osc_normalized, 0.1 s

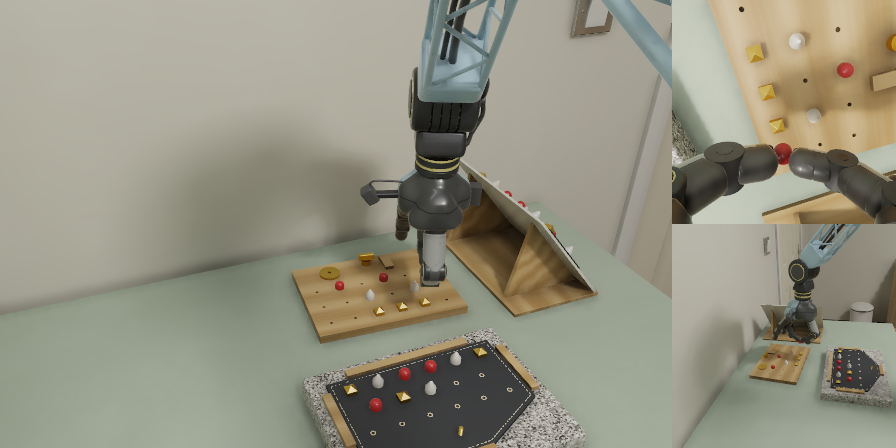R 783 -292 79, 6 -4 -100, 81 -58 7, 7, tips 0 -17 158, 30 99 174, 0 14 160, -30 98 175. Camera 204 274 640, 71 -49 -52, -57 -82 0

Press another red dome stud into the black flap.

[-0.163, 0.054, -0.002, 0.005, -0.004, 0.092, 1.00, 0.000, 0.000, 0.000, 0.000, -0.009, 0.004, 0.000, 0.000, 0.000, 0.000, -0.022, 0.013]
